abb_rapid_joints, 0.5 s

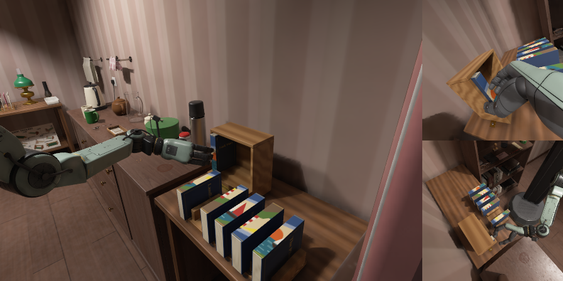R joints -2 21 64 -73 -65 159, 748 -178 133, 83 -37 -42, -39 -92 5, 36, tips 19 28 148, 27 84 150, 5 83 150, -16 84 146. Torso joints 723. Camera 52 -573 525, 81 42 -40, 44 -90 -6
MoveAbsJ [-2.5,21.2,63.9,-72.6,-65.5,159.3], vmax, fine, tool0;
g_MoveTo 36.5;
Set_thumb [19.3,28.1,148.3];
Set_index [27.4,83.9,150.2];
Set_middle [4.9,83.5,149.7];
Set_ring [-15.8,84.1,145.6];
Set_torso [723.4];

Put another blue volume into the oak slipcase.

MoveAbsJ [0.4,22.3,76.6,-52.7,-81.8,126.6], vmax, fine, tool0;
g_MoveTo 36.4;
Set_thumb [19.3,28.9,148.0];
Set_index [27.4,83.4,149.7];
Set_middle [4.9,84.0,149.7];
Set_ring [-15.8,84.3,145.6];
